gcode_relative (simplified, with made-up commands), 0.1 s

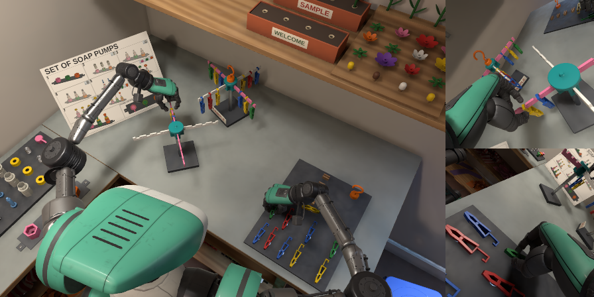R 477 -209 25, 0 0 -100, 7 100 0, 2, tips 15 35 124, 16 59 125, 6 45 63, -10 42 56, -22 42 51. L 667 243 181, 4 -5 -100, -55 84 -6, 9, tips 15 -30 124, 15 -64 125, 6 -42 70, -10 -40 62, -22 -39 56. Base. Camera -103 -246 1181, 54 20 -82, 35 -94 0

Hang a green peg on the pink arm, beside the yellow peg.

T1 G91 G1 X0.6 Y0.1 Z10.9 A0.0 B0.0 C0.0 S0.5
T2 G91 G1 X0.2 Y-1.0 Z11.9 A0.0 B0.0 C0.0 S9.2
T2 M100 (middle) 0.3 -0.5 0.9
